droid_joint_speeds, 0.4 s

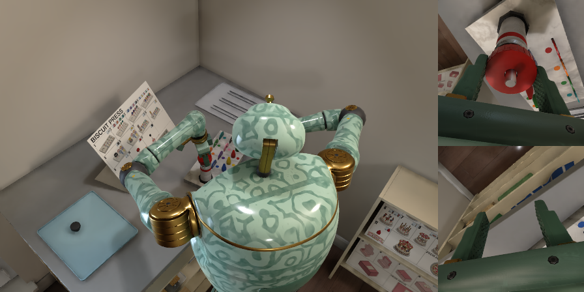R joints 82 53 -104 121 97 -88 94, 365 -225 105, 1 0 -100, -6 100 0, 58. L joints 68 16 -71 90 106 -112 12, 454 10 163, -1 -17 -98, 100 -6 0, 56. Torso joints 420. Base. Camera -416 314 1215, 63 -26 -73, -37 -93 2

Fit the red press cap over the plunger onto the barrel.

[0.01, 0.00, 0.00, 0.01, 0.01, -0.01, 0.01, 0.47, -0.19, 0.05, 0.15, 0.02, -0.13, 0.13, -0.17, 0.57, -0.003, 0.000, 0.000, 0.000]
